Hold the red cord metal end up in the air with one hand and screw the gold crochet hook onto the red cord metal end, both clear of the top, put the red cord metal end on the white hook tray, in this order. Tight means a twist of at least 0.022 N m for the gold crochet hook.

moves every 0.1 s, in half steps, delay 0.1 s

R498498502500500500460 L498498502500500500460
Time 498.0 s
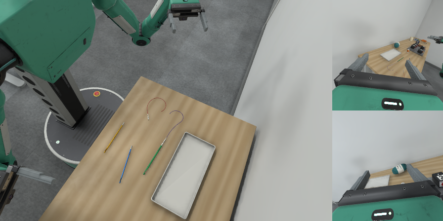C562 R443620253596507473472523407110e359700294 L529627401517515403402497482110e479698477

R504504510498494502460 L492502492502500500460
R514514524494486504460 L484508478504500500460
R523524538492478508460 L475514462506500500460
R529532550492472510473 L471520454508500500462
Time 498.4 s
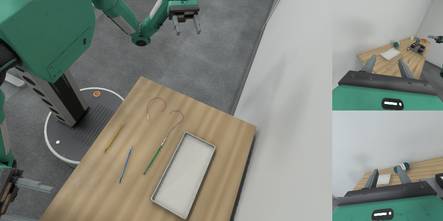C562 R445622256598509480478520404045e358700294 L527628398517517403402497482055e479698476

R531536556490468510500 L469524448508500502500
R529536558488466512500 L471526446508500502500e496508474
R529538560488466512500 L475526446510500500500e500508468
R527538560490468512500 L481528444510500500500
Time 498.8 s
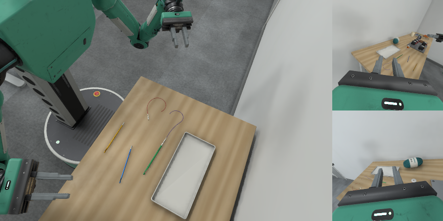C562 R452630268599516502500511401028e355699294 L521634386517524404402497482028e478700473

R527538562490468510500 L483528444510500502500
R525538564488466510500 L481528446510500502500
R521540566488466512500 L477530448510500500500
R517538566490468512500 L473530448510500500500
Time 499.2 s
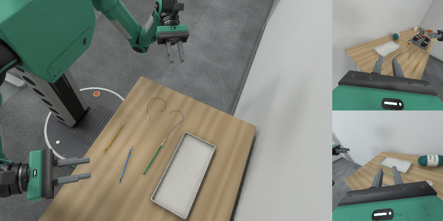C562 R459640281594525524524504403028e354698292 L517640374517531406402498481028e479701466

R515538570490468512500e510494484 L471530450510500502500
R511538572488468512500 L469532454510500502500
R507536572488466510500 L465534455512500502500e489510464
R501536572490466512500 L463534457512500500500
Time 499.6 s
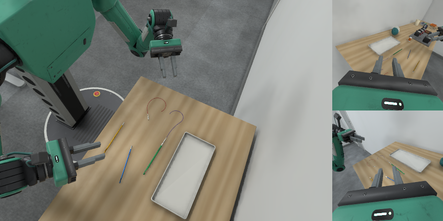C562 R462648296583536543547499412028e355696289 L510647362517539409402498481028e478702460

R497536570490468512500 L461534459512500500500
R493534568488468512500 L459538465512500502500
R491534564488468510500 L456540469514500502500
R487536560490468510500 L458544469514500502500
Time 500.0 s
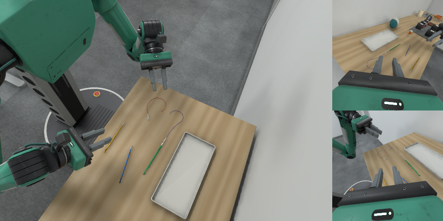C562 R462657311566547558567497426028e357694284 L502656354516547413402499481028e474704453

R489538552490466512500 L464546469514500502500
R495540540488466512500 L472550470516500502500
R500544532488468512500e536496483 L476554470514500502500e480508480
R502548530490472510500 L478556472512500502500
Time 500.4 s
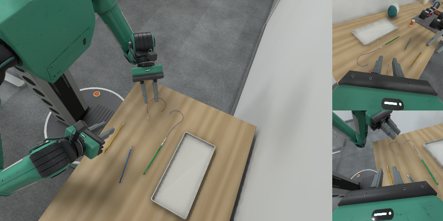C562 R461666321546557568583498445028e362691279 L495666346516557419402500481028e471705449

R502546528494480506500 L482550480508500500500
R504542522 L488536488
R502530514498498502500 L494520494
hold
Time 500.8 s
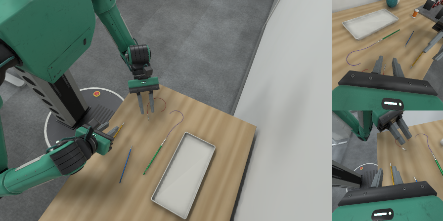C562 R462676326535561571590500455028e365692279 L491676342516560422402500480028e466707449

R500500502 L500500502
R500498502
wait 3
R498496504 L498496504
hold
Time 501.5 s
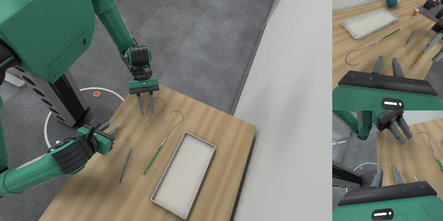C562 R462677327535562570590500455028e365693280 L491676342516560422402500480028e466708449

hold
R502502502500500500490 L500502502500500500490
R510520504 L502520506500504502500
R518538508502502498500 L504538508500508502500
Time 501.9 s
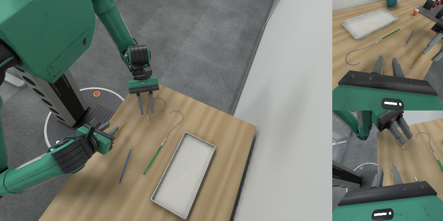C562 R462677327535562570590500455018e365693280 L491676342516560422402500480028e466708450

R516542508 L504542508
R506538504 L500534504500502500500
R500526500 L498524502
R500516500 L498516502
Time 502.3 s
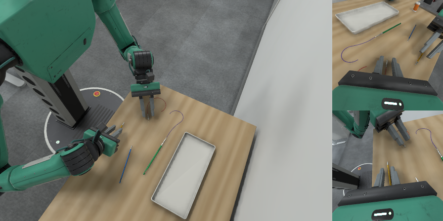C562 R465685328536561571589500455018e363695283 L492685343512561421401499484018e464708456

R500506502 L500508502
hold
hold
hold
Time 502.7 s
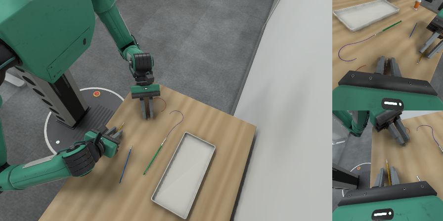C562 R465687328536561571589500455018e362695284 L492687343512560421401499484018e463708458

R500502502
R500504502
R500506502
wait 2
R500502502498500500482 L500500502502500500482
R500500502
R500498502
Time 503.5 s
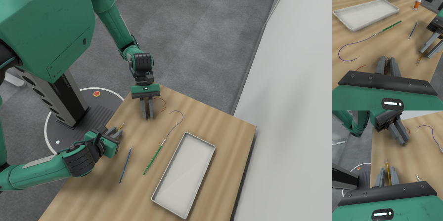C562 R465687328536561571589500455006e362695284 L492687343512561422401499484005e463708457

hold
hold
hold
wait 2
R500496502 L500496502e494498496
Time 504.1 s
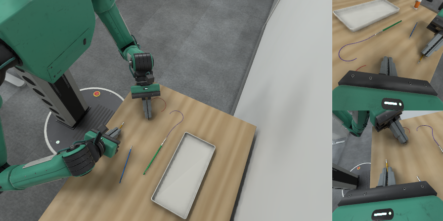C562 R465687328536561571589500455004e362695284 L492687343512561422401500484002e463708457

R498486502e504490506 L500486502e494488496
R498472500e504476506 L498472502e498474498
R498458502e504464500 L498458502e502462500
R498448502e508456496 L498448502e504458496
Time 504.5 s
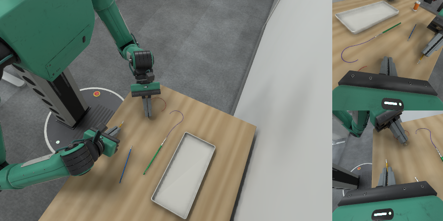C562 R465683327536561571589500455004e363693285 L492683343512561422401499484002e462705457

R500450502e508456496 L500448502e504458496
R500452502e506458496 L500452500e504458496
R498456502e504460498 L500456500e502458500
R498458502e502460500 L498458502e500460502
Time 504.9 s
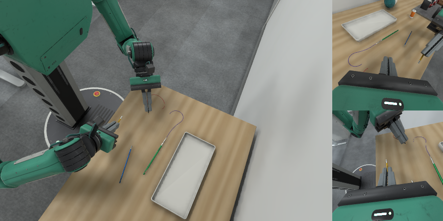C562 R465672328536561571589500455004e364683284 L492672343512561422401500484002e463696456

R498460502e502460500 L498460504e498460502
R500460502e502460500 L498460502e498460502
R500460502e502460500 L500460502e500458502
R498458502e502460500 L500458502e500458502
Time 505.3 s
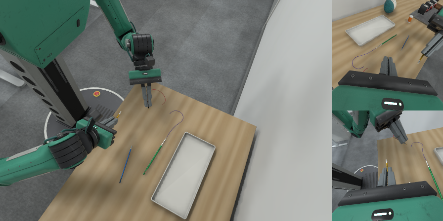C562 R465664328536561571589500455004e363674284 L492663343512561422401500484002e463687456

R498460502e502460500 L498458502e500460502
R498464502e500462502 L498462502e496460502
R500474502e498464506 L500474502e492462508
R500486502 L500488502e494478506
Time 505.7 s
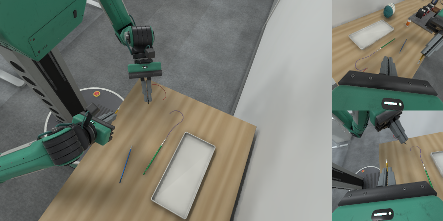C562 R465656327536561571589500455004e363666284 L492655343512561422401500484002e463679456

Le500494502
hold
hold
L498496502
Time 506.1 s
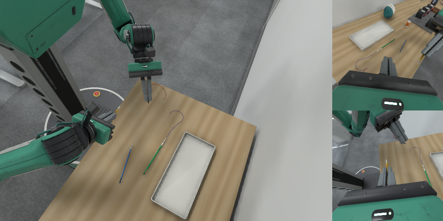C562 R465655327536561571589500455004e362663285 L492655343512561422401499484002e462676457

hold
hold
R506480504498498496500 L500484504
R514460508498496488500 L504470506
R524454510496492478500 L508460508
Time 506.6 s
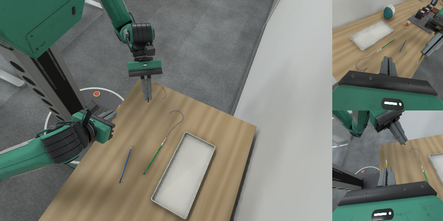C562 R466652328537561570590497456004e364663284 L492652343512561422401500484002e463676456

R530456512496488470500 L512458512
R538456515497488466500 L516456518
R544456517495488464500 L518456520
R548456519495488464500 L520456520
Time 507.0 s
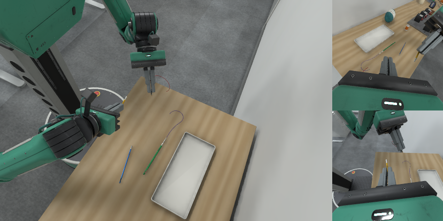C562 R474643330544554572590476464004e371664284 L495644346512561422401500484002e469674454

R552456519495488464500e558512517 L520458520
R556454521497488464500 L522460522
R558454523497488464500 L522460522
R558456525495488464500 L522460522e528486492
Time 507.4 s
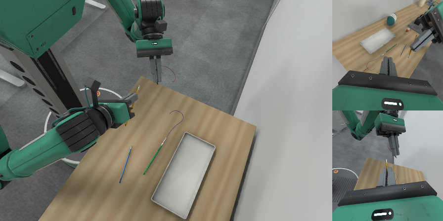C562 R486634334550544575583451473004e383666287 L500635350512561422401500484002e476671452

R558456525495488464500 L522462522e528486492
R558456525495488464500 L524462522e530484496
R560458525495488464500 L524462524e532484498
R558460525495488464500 L524462524
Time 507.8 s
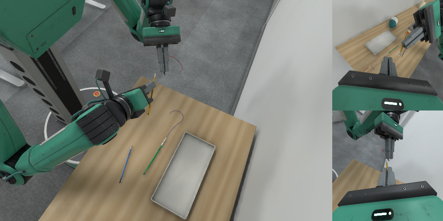C562 R499624339553534578569429484004e397666290 L506627355512561422401500484002e482668451

R554462525497488466500 L524464524
R550464523497488466500 L524464522
R546468523495488464500 L524464522
R542470523495488464500 L526464524
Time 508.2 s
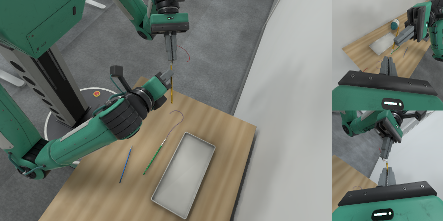C562 R511617344553523582549413493004e410664294 L511620360512561422401500484002e489664451

R536472521497488464500 L526464524e538472517
R528476520497488464500 L524464522e546464531
R522482520495490466500 L524464522e540466527
R514486516496492474500 L520472516e526478510
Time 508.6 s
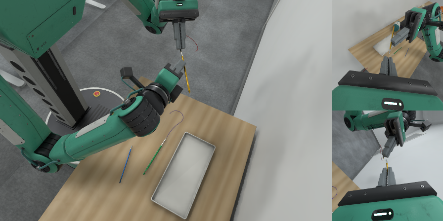C562 R519612348550512586524403500004e418663298 L517612365512562422401500484002e498657455

R506490512498494484500 L514480510500502500500
R500494506498498492500
hold
R498498500500500500500 L496498500
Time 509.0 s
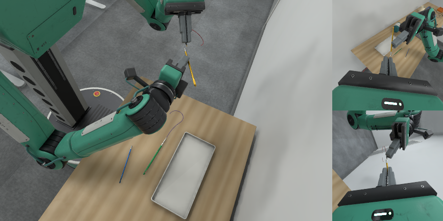C562 R521610351548509587514401502004e421663301 L520609367512561422401500485002e502654456

hold
hold
hold
R496500500 L496500498
R496500498
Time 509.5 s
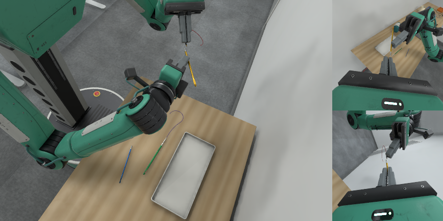C562 R521610351548509587514401502004e421663301 L520609366512561422401500485002e502654456

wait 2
L498498500
hold
R500498502
R506498506
R508498508
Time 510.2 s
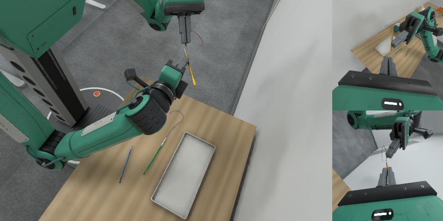C562 R521611350548509587514401502004e421663301 L520609366512561422401500485002e502654456

R504498508
R498498506
R496498506
R496498508
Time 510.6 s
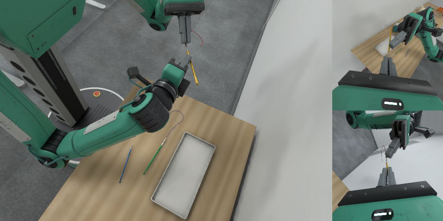C562 R523611352548509587514401502004e422662301 L520609366512561422401500485002e502654456

R496498508
R496498506
Re504502510
hold
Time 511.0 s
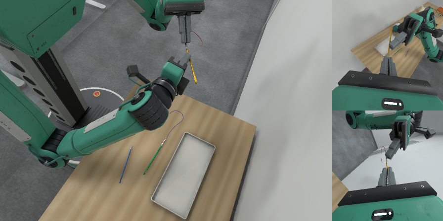C562 R522611353548509587514401502004e422663302 L520609366511562422401500485002e502654456

hold
hold
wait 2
R498498504498498516500
R498498504496498532500
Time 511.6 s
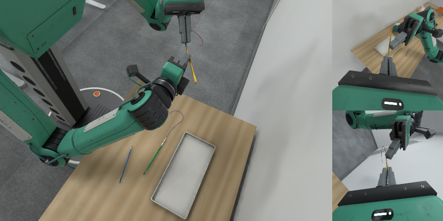C562 R522611353548509587514401502004e422663303 L520609366511562422401500485002e502654456

R498498502493498538500
R498498502493498538500
R498498502493500538500
R498498504493500538500
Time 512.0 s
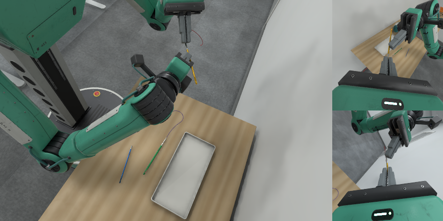C562 R523610353543524587539408506004e428657297 L520609366512562422401500485002e502654456

R498496504493500540500
R498496502493498540500
R498498502493498538500e538464493
R498498502493500538500
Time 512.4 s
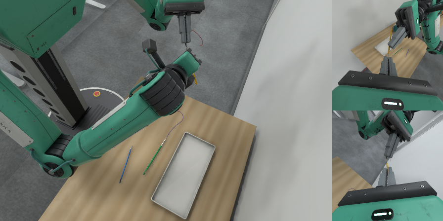C562 R523610353534539586564423509004e435649292 L520609366512562422401500485002e502654456

R498498504493500538500
R498498502493500538500
R498498502493500538500
R500498502491500538500
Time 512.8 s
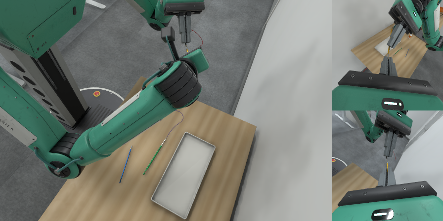C562 R523610353521550584583445512004e442642290 L520609366512562422401500485002e502654456

R500498502491500538500
R498498502493500536500
R498498500498500522500
R498498496
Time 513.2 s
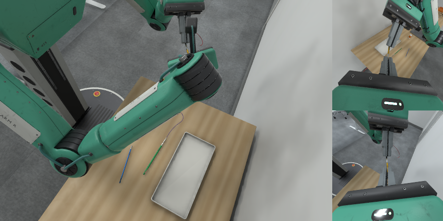C562 R523610353506558581595471514004e449634290 L520609366512562422401500485002e502654456

hold
hold
hold
hold
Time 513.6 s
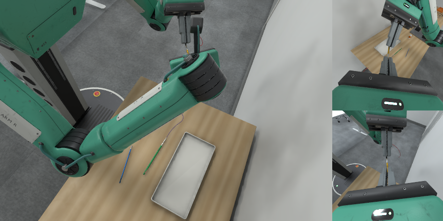C562 R523610353504558581596474514004e449633290 L520609366512561422401500485002e502654456

R498498498
R498498496
hold
R498498496498500500500
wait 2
R498498498500500500520
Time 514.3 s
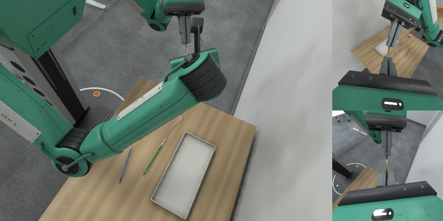C562 R523610353504558581596474514004e449633290 L520609366512561422401500485002e502654456

hold
hold
hold
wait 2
R500498482508498500500e494498490
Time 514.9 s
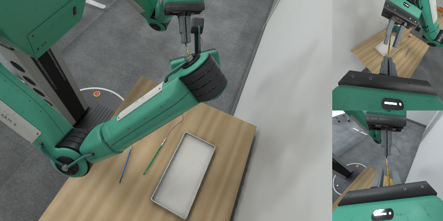C562 R523610353503558581596474514024e449633290 L520609366512561422401500485002e502654456

R503498466516496502500e488496478
R503500460526492504500e488504486
R503500466534490505500
R502500480536490507500
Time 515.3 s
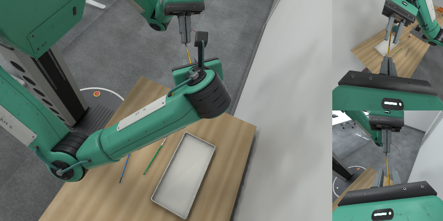C562 R524610347500549587595474515024e447633287 L520609366512561422401500485002e502654456

R500500492536490507500
R498500498536490507500
R498502500536490507500
R498502498536490505500
